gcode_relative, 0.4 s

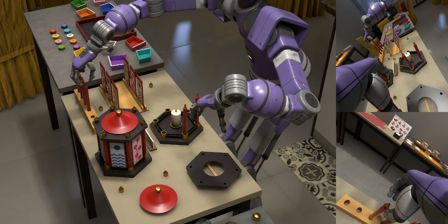R 713 -164 145, 0 1 -100, 100 1 0, 28, tips 15 26 125, 24 68 125, 7 68 125, -10 40 66. L 415 364 223, 1 0 -100, -36 93 0, 96, tips 15 12 123, 21 -106 124, 4 -106 125, -13 -107 122. Base. Camera 1036 1502 1270, -30 -73 -61, -92 39 -2

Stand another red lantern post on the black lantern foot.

T1 G91 G1 X0.9 Y-0.9 Z-38.7
